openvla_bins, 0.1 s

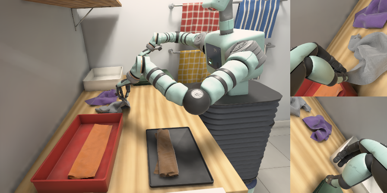R -16 -220 1178, -4 90 43, -97 8 -24, 28, tips 12 19 104, 18 60 105, 4 60 105. L -107 7 835, -2 90 43, 98 10 -17, 0, tips 11 -30 105, 15 -43 105, 4 -41 105. Base. Camera 1258, -5 -90 -43

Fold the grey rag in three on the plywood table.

128 128 128 128 128 128 90 128 128 128 128 128 128 128 128 128 134 118 126 128 129 131 0 128 128 128 128 128 128 128 128 128 128 128 128
